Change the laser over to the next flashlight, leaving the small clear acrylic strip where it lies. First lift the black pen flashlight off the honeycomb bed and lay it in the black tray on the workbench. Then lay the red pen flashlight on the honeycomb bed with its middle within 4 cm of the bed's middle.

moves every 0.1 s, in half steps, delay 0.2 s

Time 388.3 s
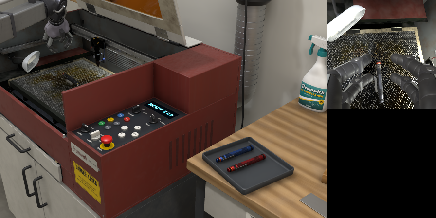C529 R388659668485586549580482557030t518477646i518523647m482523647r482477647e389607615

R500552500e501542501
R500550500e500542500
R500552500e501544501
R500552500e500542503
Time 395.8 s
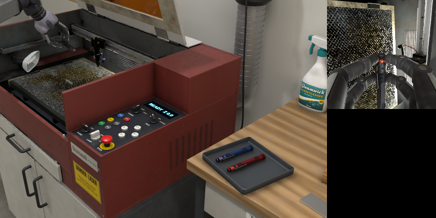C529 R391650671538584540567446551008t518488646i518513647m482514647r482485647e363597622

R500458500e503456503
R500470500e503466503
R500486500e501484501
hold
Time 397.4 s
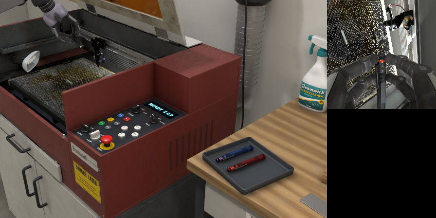C529 R412640645544585530577448536008t518488646i518513647m482514647r482485647e378587601

R578486405506524489500
R578478408507524482500
R576474409507526479500
R578472411507526479500
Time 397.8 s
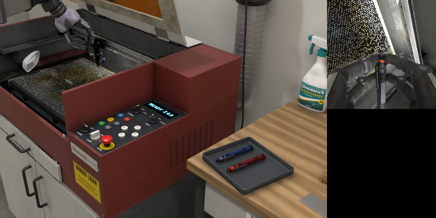C529 R430637623554581524579442519008t518488646i518513647m482514647r482485647e387587584

R579472409506524480500
R578476414501524484500
R581484414500526489500
R579492418500526494500
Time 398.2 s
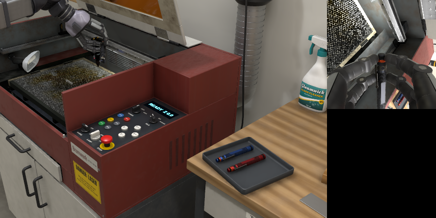C529 R447631603569571516571430502008t518488646i518513647m482514647r482485647e394588570

R583496417499526499500
R583498417499526499500
R583498419500524500500
R585498421500524500500
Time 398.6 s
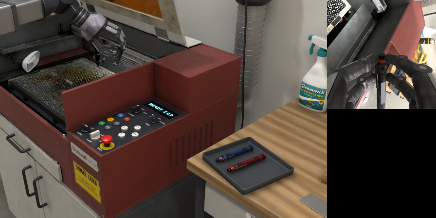C529 R466630584573568502568428489008t518488646i518513647m482514647r482485647e408588561

R585498424499524499500
R586498422499526499500
R589500419499526501500
R590502421500524503500
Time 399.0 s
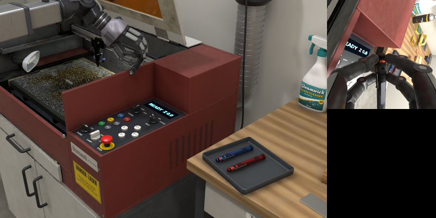C529 R484630565572568488564427476008t518488646i518513647m482514647r482485647e425588554

R590510424501524507500
R593518424504526513500
R596524424506526517500
R599528421508524520500t500505498m500492497r500508498
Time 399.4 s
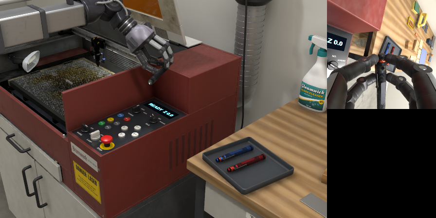C529 R504631547566571476562430463008t518488646i518513647m482514647r482485647e447588546

R598526422510524518500
R599520421507524516500
R598512422504524510500
R602506421504526504500t500504498i500493497m500493497r500508497
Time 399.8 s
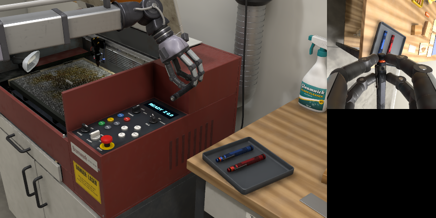C529 R525637530550581470562442447008t518489646i518513647m482514647r482485647e476588535

R603500419501526501500m500494497r500507497
R600498422500524500500t500503499i500494498m500495498
R599498424499522499500t500504498i500493497m500494497
R596498426499522499500t500505498m500493497r500508497
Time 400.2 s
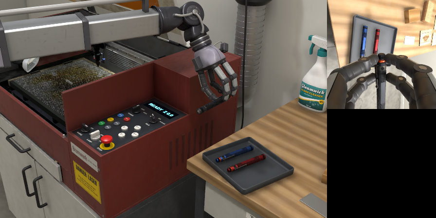C529 R547639512541583463553445435008t518488646i518513646m482514647r482485647e502587524

R581500439499518499500t500506498i500492497m500492497r500509497
R566498450499514499500
R547498465497510500500
R530498479499508501500t500505498
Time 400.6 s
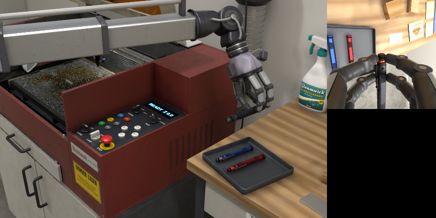C529 R567639497535583457542445428008t519489646i518513646m482514646r482485647e523588515

R514498489500504500500
hold
hold
hold
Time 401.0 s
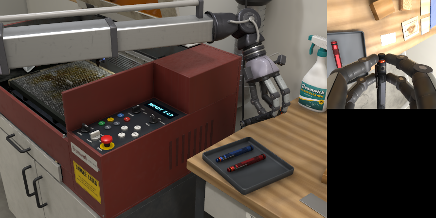C529 R572639492533583455539444427008t519489646i518513646m482514646r482485647e528588513

R500500500
R500506500
R500518500e500518500
R500534500e500532500
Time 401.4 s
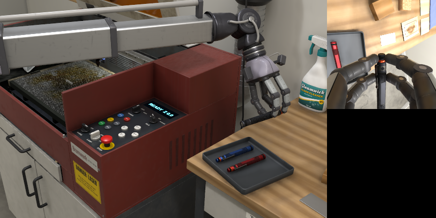C529 R572639492533583455539444427008t519489646i518513646m482514646r482485647e528588513

R500546500e501542499
R500556500e504546496
R500556500e504544496
R500554500e503542497
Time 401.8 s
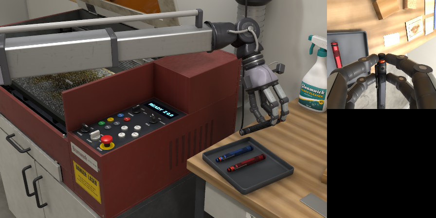C529 R572648492533583456539445426008t519489646i518513646m482514646r482485647e528597513

R499554501e501544499
R499550501e500542500
R500552500e501544501
R500550500e503544500
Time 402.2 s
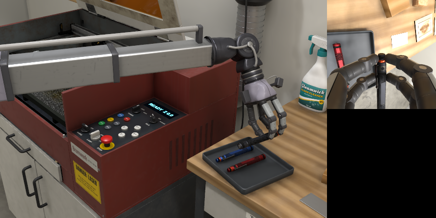C529 R572658492532584456539446426008t519489646i518513646m482514646r482485647e528607512

R500550500e503542500
R500552500e503542500
R500550500e503544500
R500542500e499542504
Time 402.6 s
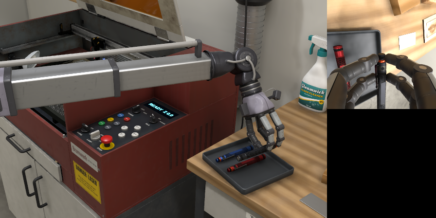C529 R572668492532584456539446426008t519489646i518513646m482514646r482485647e528617512

R501528501e497532506
R500512500
hold
hold
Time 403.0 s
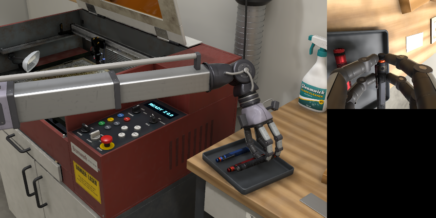C529 R572674492533583455539444427008t519489646i518513646m482514646r482485647e528623513

hold
hold
R503500503
R504502504501500501500
R506510506507500504500i500491496m500493498
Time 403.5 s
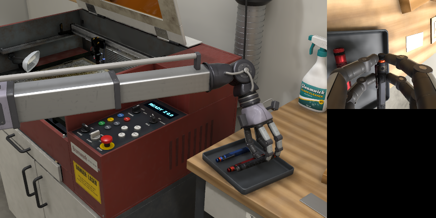C529 R572674492533583455539444426008t519489646i518513646m482514646r482485647e528623513

R507518504513500510500
R510524504518500516500
R513528504524500518500
R510528501528500520500
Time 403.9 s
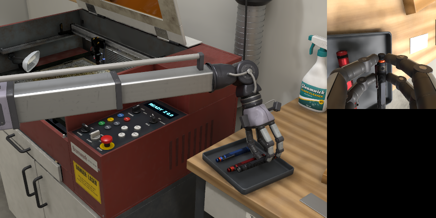C529 R573677494529587461541452423008t519489646i518512646m482514647r482485647e533623510

R506526500530500521500
R503520500527500521500
R503514497525500520500
R503508497524500518500
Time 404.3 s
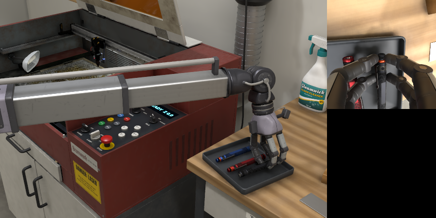C529 R575683495515597480547475415008t519489646i518513646m482514647r482485647e543623500

R501504496521500516500i500493498m500494498r500507498
R501502499514500511500t500504498i500494498m500495498r500506498
R500502500511500508500
hold
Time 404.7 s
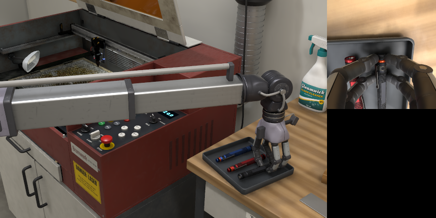C529 R575685495503600496549496413008t519489646i518513646m482515647r482485647e549623492

hold
R500500500
hold
Rt500503499i500495498m500496499r500504499
Rt500501500i500498500m500499500r500502500
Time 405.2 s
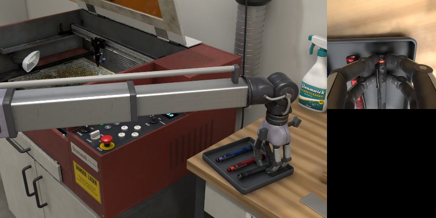C529 R575685495500600500549500413008t519489646i518513646m482515647r482485647e550623490

Rt500499500i500501500m500501500r500499500
Rt500499500i500501500m500501500r500499500
Rt500498500i500502500m500502500r500498500
Rt500497500i500503500m500503500r500497500
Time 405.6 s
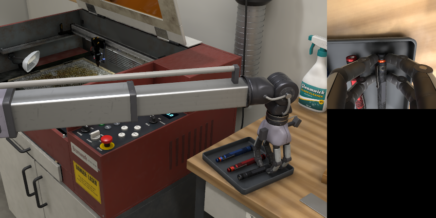C529 R575685495500600500549500413011t519487646i518514647m482516647r482484647e550623490

Rt500494500i500506500m500505500r500495500
Rt500492500i500507499m500506499r500494499
Ri500506500m500504499r500496499
hold
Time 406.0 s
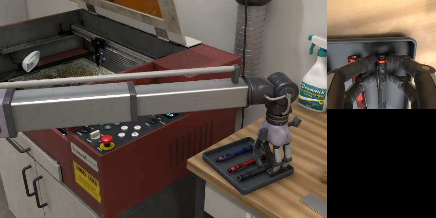C529 R575685495500600500549500413021t519482646i518519647m482520647r482480647e550623490

hold
R500500500504500496500
R499500501506500492500
R497498500508500486500
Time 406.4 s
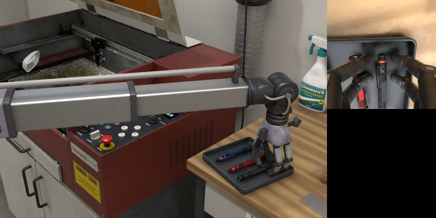C529 R575685495501600501549500413028t519478646i518522647m482522646r482478647e550623490

R499496501510500482500
R499492499510500476500
R496488499511500472500
R496484499510500467500
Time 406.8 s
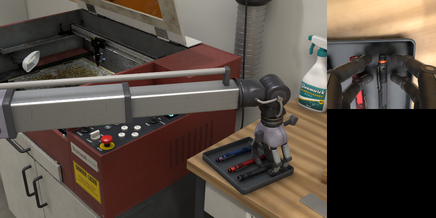C529 R575684495515599508549499413028t519478646i518522647m482522646r482478647e541623486

R494478500504502465500
R484476504501502465500
R473474510499502467500
R460474514500502472500
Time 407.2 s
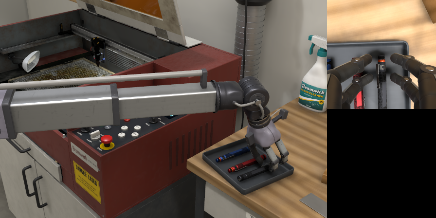C529 R574679495539591512547491412028t519478646i518522647m482522646r482478647e525623484

R449480517501502479500
R445488518
R448496518500500497500
R459500516
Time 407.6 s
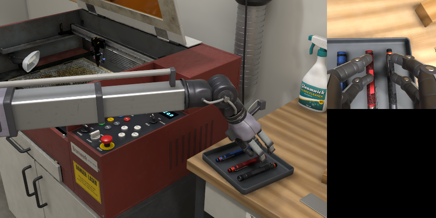C529 R564675499553584511544484412028t519478646i518522647m482522646r482478647e507623487

R470500513
R486500506
hold
hold
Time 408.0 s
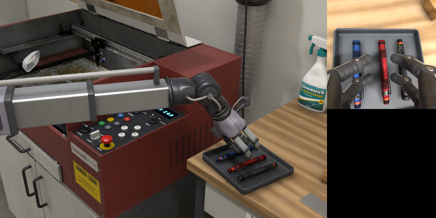C529 R557675502553584511544484412028t519478646i518522647m482522646r482478647e500623490

hold
R501502499
R504508493499498507500
R504516490499498516500
R507524490501498524500
